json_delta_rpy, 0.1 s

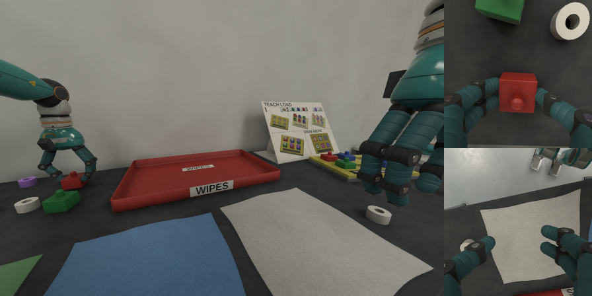R 382 -202 145, 0 2 -100, -32 95 2, 56, tips 0 -37 145, 12 36 147, -12 36 147. L 567 487 36, 1 0 -100, -44 90 0, 38, tips 0 28 145, 12 -28 146, -12 -28 147. Base. Head 5 15. Camera 201 8 234, 96 8 -26, 9 -100 0

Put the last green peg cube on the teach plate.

{"right": {"grip": 0.48}, "left": {"position": {"x": -1.1, "y": 0.0, "z": 17.6}, "grip": 0.19}}
